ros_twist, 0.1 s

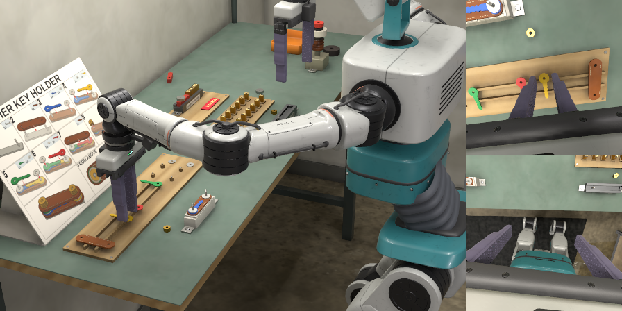R 304 27 266, 0 0 -100, 0 -100 0, 128. L 505 455 39, 0 0 -100, -12 99 0, 31. Base. Camera -460 1591 963, 45 -75 -47, -86 -50 -3

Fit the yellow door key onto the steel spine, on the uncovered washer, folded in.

right_twist: {linear: {x: 0.000, y: 0.000, z: 0.000}, angular: {x: 0.00, y: 0.00, z: 0.00}}
right_gripper: {position: 0.128}
left_twist: {linear: {x: 0.000, y: 0.000, z: -0.031}, angular: {x: 0.00, y: 0.00, z: 0.00}}
left_gripper: {position: 0.031}
cmd_vel: {linear: {x: 0.000, y: 0.000}, angular: {z: 0.00}}
